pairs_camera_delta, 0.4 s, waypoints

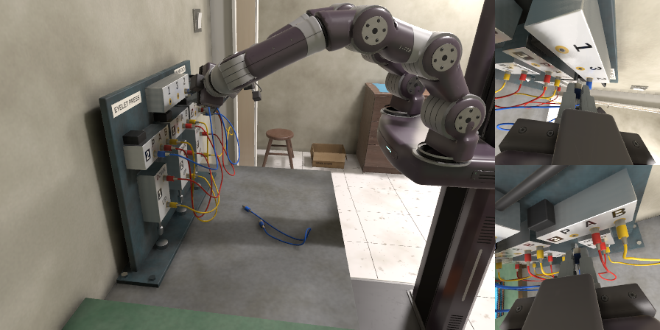R -119 -173 1055, -67 72 16, 14 -9 99, 13. L -139 -183 879, -54 4 84, 6 -99 9, 12. Base. Camera 592, 0 -91 -42

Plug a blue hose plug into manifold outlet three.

R: position x=-18 y=+1 z=+1 grip=-12 | L: position x=-21 y=+0 z=+2 rotation rx=+0.1 ry=-0.1 rz=+0.0 grip=-12 | base forward=+0 left=+0 turn_left=+0.0
